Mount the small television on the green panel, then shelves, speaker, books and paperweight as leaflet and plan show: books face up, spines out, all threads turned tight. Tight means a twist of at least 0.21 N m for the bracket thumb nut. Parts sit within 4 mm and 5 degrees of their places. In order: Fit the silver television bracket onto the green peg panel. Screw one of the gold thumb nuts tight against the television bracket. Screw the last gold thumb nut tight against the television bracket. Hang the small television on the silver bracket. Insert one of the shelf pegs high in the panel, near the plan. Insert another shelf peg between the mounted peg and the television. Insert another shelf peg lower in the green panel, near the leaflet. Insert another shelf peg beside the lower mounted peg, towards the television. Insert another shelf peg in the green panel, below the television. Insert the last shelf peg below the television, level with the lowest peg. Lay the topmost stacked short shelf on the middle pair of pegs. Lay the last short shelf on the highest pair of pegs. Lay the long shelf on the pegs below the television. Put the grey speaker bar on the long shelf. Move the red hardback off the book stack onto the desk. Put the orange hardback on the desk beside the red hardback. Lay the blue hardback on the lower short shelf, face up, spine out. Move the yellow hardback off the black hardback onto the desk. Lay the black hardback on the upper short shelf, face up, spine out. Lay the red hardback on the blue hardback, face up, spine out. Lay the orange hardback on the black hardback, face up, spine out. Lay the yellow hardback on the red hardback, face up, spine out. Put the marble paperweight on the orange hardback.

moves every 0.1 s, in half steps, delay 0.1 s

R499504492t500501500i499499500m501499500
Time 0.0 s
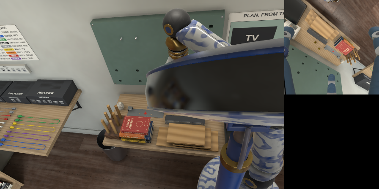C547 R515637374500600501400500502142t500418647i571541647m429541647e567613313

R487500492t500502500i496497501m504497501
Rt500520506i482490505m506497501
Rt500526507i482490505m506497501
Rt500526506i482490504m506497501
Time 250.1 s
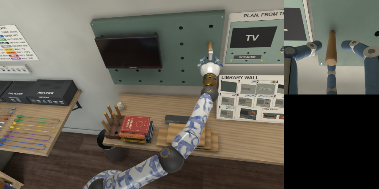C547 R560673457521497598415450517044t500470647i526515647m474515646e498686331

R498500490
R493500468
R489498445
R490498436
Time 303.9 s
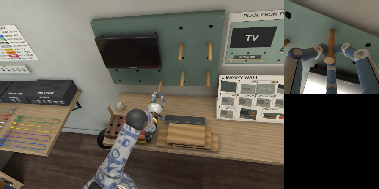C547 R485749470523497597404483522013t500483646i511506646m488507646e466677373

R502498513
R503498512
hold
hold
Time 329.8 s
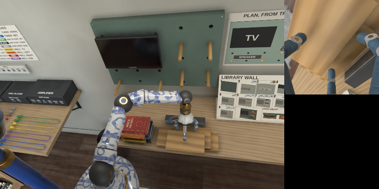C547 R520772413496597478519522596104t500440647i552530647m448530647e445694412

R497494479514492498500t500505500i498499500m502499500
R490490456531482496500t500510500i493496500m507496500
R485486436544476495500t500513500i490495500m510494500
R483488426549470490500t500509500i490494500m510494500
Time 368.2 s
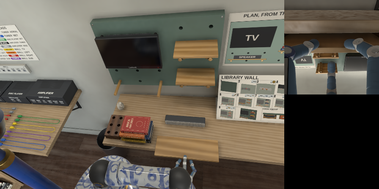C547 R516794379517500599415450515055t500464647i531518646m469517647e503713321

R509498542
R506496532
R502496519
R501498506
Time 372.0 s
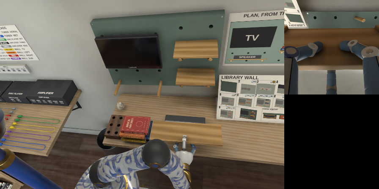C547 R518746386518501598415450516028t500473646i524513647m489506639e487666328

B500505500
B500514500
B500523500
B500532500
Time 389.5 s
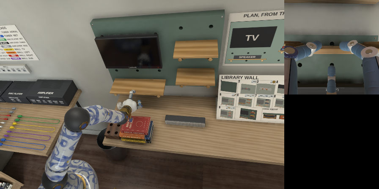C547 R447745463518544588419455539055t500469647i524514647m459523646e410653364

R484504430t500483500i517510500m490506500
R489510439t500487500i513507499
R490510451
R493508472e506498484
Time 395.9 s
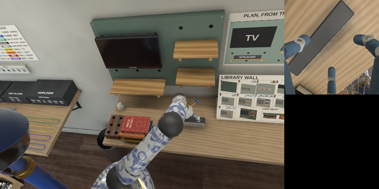C547 R527771436518597518498519402092t500446647i547527646m454527647e502668356

R473504517506518522500
R486502509504510514500
hold
hold
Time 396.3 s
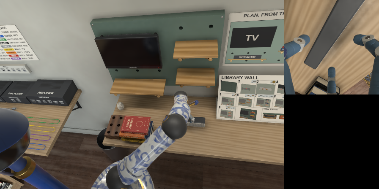C547 R520772440504598520481521404092t500446647i547527646m454527647e505671356

R500500500
R500504500
R501520502
R501538506500502500500
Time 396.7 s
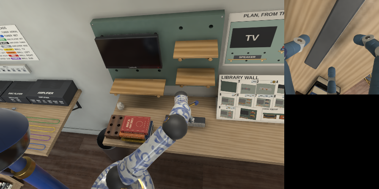C547 R520773440504598520481521404092t500446647i547527646m454527647e505672356

R502548508
R502550508499502498500
R502546508
R502542508
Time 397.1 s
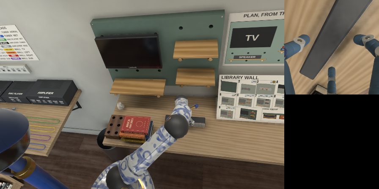C547 R521784441504598520479520404092t500446647i547527646m454527647e507677361

R502536508
R503530505
R501518502
hold
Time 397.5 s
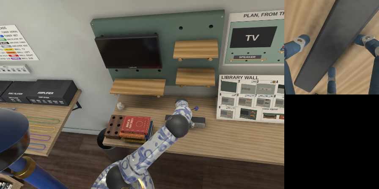C547 R521791443505598520479520404092t500446647i547527646m454527647e508683364

hold
hold
Rt500521500i489494500m510494500
Rt500512504
Rt500521499
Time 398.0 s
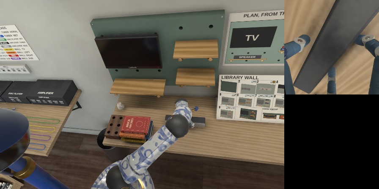C547 R521791443505598520479520404087t500450647i545526647m455526647e508683364

R500500500t500528491i496497500
Rt500530489i495496500m505496500
Ri493491500m507492500
Ri491484499m509485499
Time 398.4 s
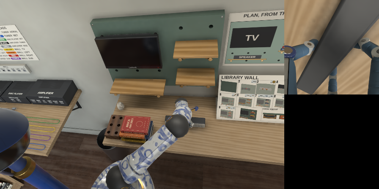C547 R521791443505598520479520404069t500466647i538527647m462527647e508683365

Ri491479497m509479497
Ri490479497m510479497
Ri490479496m510479496
hold
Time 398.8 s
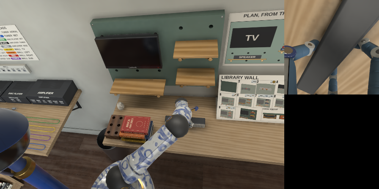C547 R521791443505598519479520404068t500466647i537526647m463526647e508683365

hold
R499482494
R498462486
R492440475
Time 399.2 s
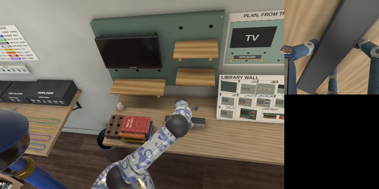C547 R521790442505598519479520404067t500465647i537525647m463525647e508682364

R486422467
R475408472
R465400481498500501500
R451398495496500502500
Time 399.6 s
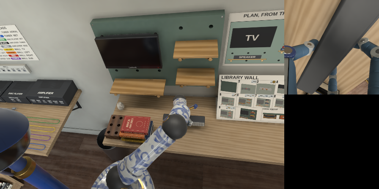C547 R518775437505598520479521404067t500465647i537525647m463525647e504670356

R439402502496500502500
R431410513496500502500
R423416519
R419422525498498501500
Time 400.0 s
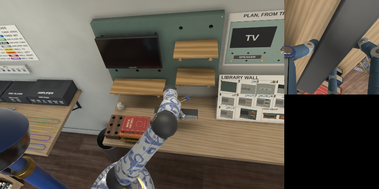C547 R505755437505598518479519404067t500465647i537525647m463525647e495658352

R416426529498498501500
R414430534496500502500
R412436538
R412442542498500501500
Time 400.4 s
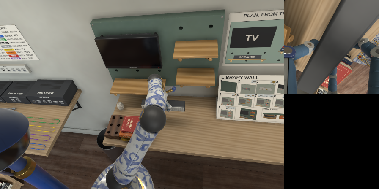C547 R487739443504599517480517404067t500465647i537525647m463525647e486651355

R411446545
R410452549498498501500
R410458552
R414468556498500501500
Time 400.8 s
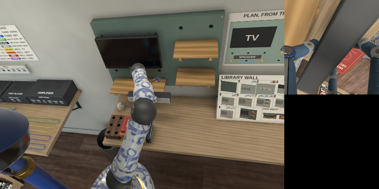C547 R468728452503599515480515403067t500465647i537525647m463525647e478651364

R418476561
R432492561500500500500
R449504555498498501500
R471514545
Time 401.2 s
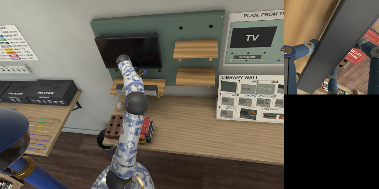C547 R450724465503599513480513403067t500465647i537525647m463525647e470657378

R486520536500500500500
R496512520
hold
hold
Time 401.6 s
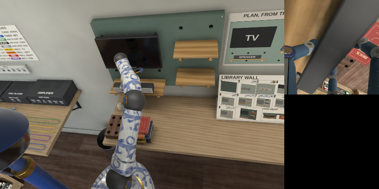C547 R446728473502599511480511403067t500465647i537525647m463525647e466664387

hold
hold
hold
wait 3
R502508514504500498500
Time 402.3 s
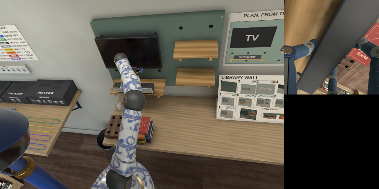C547 R446728473502599512480512403067t500465647i537525647m463525647e466663387

R505522529
R505528533504500498500
R503524525505502497500
R502520513
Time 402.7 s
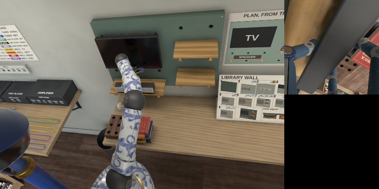C547 R447732478503599513481514403067t500465647i537525647m463525647e465667390

R502516504
R500508500
hold
hold
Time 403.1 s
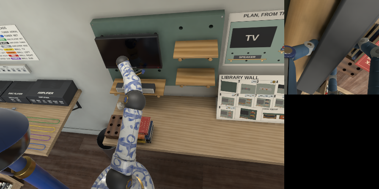C547 R447736480504599515480516403067t500465647i537525647m463525647e465669392

hold
R500502500t500513497i499498500m501498500
Rt500501500i500500501m501500500
R499500498t500499500i501500500m499500500
Rt500498500i501499500m498499500
Rt500498500i502500500m497500500
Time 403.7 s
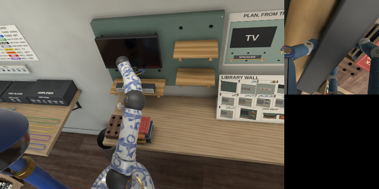C547 R447736480504599515480516403071t500462647i538527648m462527647e465669392

Rt500498500i503501500m497501500
Rt500488499i509503499m491503499
Rt500485499i510503499m490503500
Rt500489499i507501499m493501499
Rt500496500i502499500m498499500
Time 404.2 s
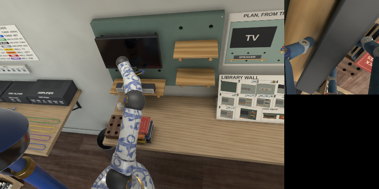C547 R447736480504599515480516403087t500452647i545529647m455529647e465669392

Ri498497500m502497500
hold
R502498499m502498500
hold
R501496497506500499500
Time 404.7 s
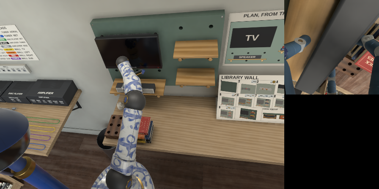C547 R447736480504599515480516403090t500448647i546527647m454527647e465669392

R499496494514500498500
R498494487526500494500
R499492483539500493500
R499490479545498492500
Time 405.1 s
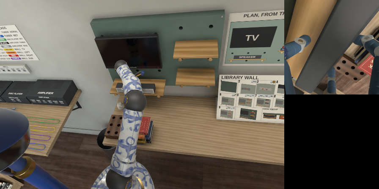C547 R447735479507595529480530407089t500448647i546526647m454526647e467663386

R499492479545498492500
R499494480543500493500
R499494483537500494500
R498494486531500494500
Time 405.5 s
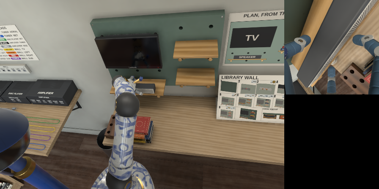C547 R447733475513580559483560422089t500448647i546526647m454526647e463648370

R498494490524500495500
R499496494515500499500
R499498498
R500500500502500499500
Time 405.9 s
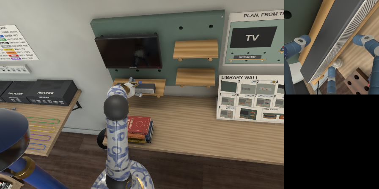C547 R447732473515570570485571432089t500448647i546526647m454526647e455643364

hold
hold
hold
R502500508501500502500
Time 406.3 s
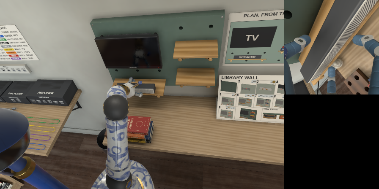C547 R447732473515570570485572432089t500448647i546526647m454526647e454642364

R503500516502500504500
R508500521
R509500523
R508498525
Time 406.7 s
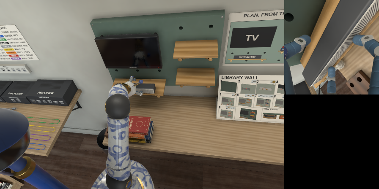C547 R448732477514569571484572432089t500448647i546526647m454527647e456644366

R508500525502500499500
R508500525m501499500
R509498523i499499500
R505500515
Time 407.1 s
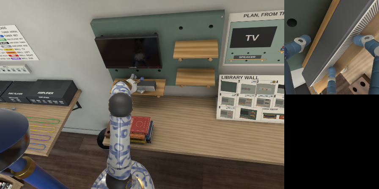C547 R449732482514569571484572433089t500448647i545527647m454527647e457646370

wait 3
Ri499498500
Rm501498500
R501498502
hold
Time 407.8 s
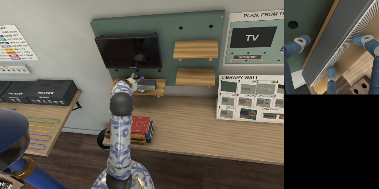C547 R449732483514569571484572433089t500448647i545526647m455526647e458647371

hold
hold
R501500506
R501500511
R501500511
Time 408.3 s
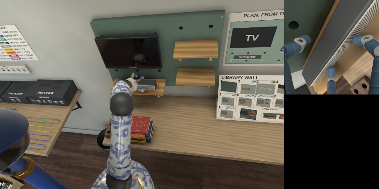C547 R450732484514569571484572433088t500448647i545526647m455526647e458647371

R501500511
hold
R500500504500498500500
hold
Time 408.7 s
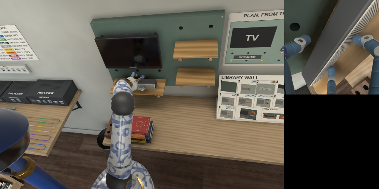C547 R450732486514569571484572433088t500448647i545526647m455526646e459648373

hold
R495486476
R489472450501498497500m500500501
R480464439502486490500i500501500m500501500
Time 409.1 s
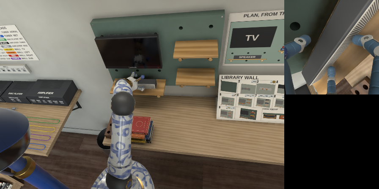C547 R449731484513569571485572433087t500448647i545525647m455525647e458647371

R469468444503468479500
R461478456503454470500
R458486467502444463500
R457492474503440459500
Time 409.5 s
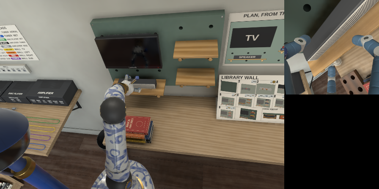C547 R443724473508565575510575434088t500448647i544526647m455526647e452639358

R457496474503440459500
R458502471501440460500
R459506471499438461500
R464510471499438461500
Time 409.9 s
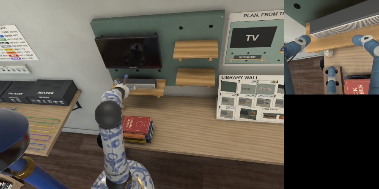C547 R433723467493563577559565452088t500448647i545526647m455526647e450637352

R467514469499440461500
R471518467497440461500
R474522468494440461500
R482526467493440461500
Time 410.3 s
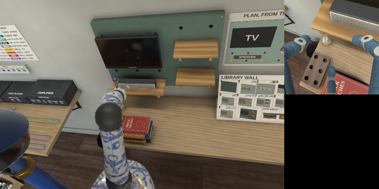C547 R425726460479568570590541487088t500448647i545526647m455526647e451636350

R488528466491438462500
R497532466491440462500
R504534467488440461500
R513534467486440462500
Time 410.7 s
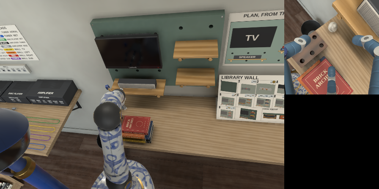C547 R422733452472579555595513529088t500448647i545526647m455526647e450637351

R522536467485440463500
R530536470483440464500
R538536473478440464500
R547532478477442465500
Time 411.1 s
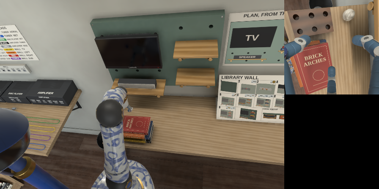C547 R427741444476591534572494569088t500448647i545526647m455526647e451638356

R553530481477446466500
R552524484477454471500
R548518488479462475500
R539512494484470481500
